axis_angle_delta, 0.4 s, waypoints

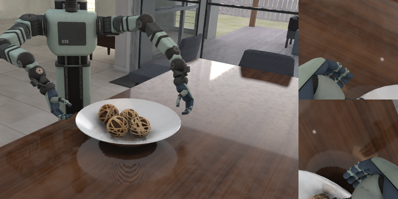R 672 -27 111, 57 81 -15, -1 -18 -98, 40, tips 13 13 104, 17 65 105, 4 66 105, -10 66 102. L 687 454 108, 68 -50 -54, -5 -76 64, 39, tips 13 -13 104, 17 -65 105, 3 -66 105, -11 -66 102. Camera 1929 -2 669, -90 22 -37, 22 97 5

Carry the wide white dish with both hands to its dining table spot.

right position: 2.7 4.6 -3.2; rotation: -0.73 0.65 0.23 0.1; gripper: 2.7; thumb: 0.0 0.8 0.0; index: 0.0 -0.7 0.0; middle: 0.0 -0.5 0.0; ring: 0.0 -0.5 0.0
left position: 3.9 -4.3 -2.7; gripper: 2.7; thumb: 0.0 -0.8 0.0; index: 0.0 0.5 0.0; middle: 0.0 0.5 0.0; ring: 0.0 0.5 0.0
